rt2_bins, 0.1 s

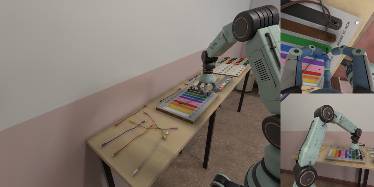R 364 -309 47, -1 1 -100, -97 23 1, 26, tips 0 -21 132, 18 10 133, -18 11 133. Base. Camera 53 584 495, 66 -62 -42, -72 -69 -9

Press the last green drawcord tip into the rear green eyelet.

0 130 133 137 129 124 148 209 128 128 128 128 128 128 128 128 128 128 128 128
